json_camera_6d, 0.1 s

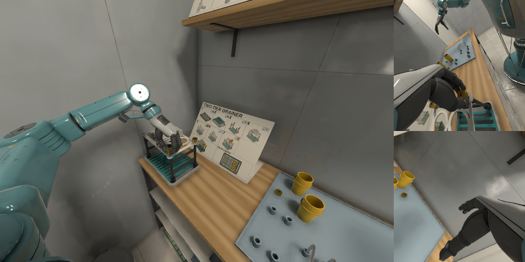R 540 219 173, 27 72 64, 51 -67 54, 96, tips 15 -12 123, 24 105 124, 6 106 125. L -107 72 505, 0 87 49, -93 -18 32, 17, tips 15 -29 124, 24 -61 125, 7 -62 125. Base. Head 34 29. Camera 508, 0 -87 -49
{"right": {"position": [0.540, 0.219, 0.173], "rotation": [-0.819, -0.182, 0.544, 0.506, -0.674, 0.537], "gripper": 0.096, "thumb": [0.015, -0.012, 0.123], "index": [0.024, 0.105, 0.124], "middle": [0.006, 0.106, 0.125]}, "left": {"position": [-0.107, 0.072, 0.505], "rotation": [-0.362, 0.457, -0.812, -0.932, -0.178, 0.316], "gripper": 0.017, "thumb": [0.015, -0.029, 0.124], "index": [0.024, -0.061, 0.125], "middle": [0.007, -0.062, 0.125]}, "base": [0.000, 0.000, 0.000], "head": [0.588, 0.511]}

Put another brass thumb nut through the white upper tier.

{"right": {"position": [0.540, 0.219, 0.173], "rotation": [-0.819, -0.181, 0.544, 0.507, -0.674, 0.537], "gripper": 0.096, "thumb": [0.015, -0.012, 0.123], "index": [0.023, 0.106, 0.124], "middle": [0.006, 0.106, 0.125]}, "left": {"position": [-0.107, 0.077, 0.508], "rotation": [-0.354, 0.459, -0.815, -0.935, -0.173, 0.308], "gripper": 0.002, "thumb": [0.014, -0.041, 0.121], "index": [0.023, -0.058, 0.124], "middle": [0.006, -0.054, 0.122]}, "base": [0.000, 0.000, 0.000], "head": [0.588, 0.511]}
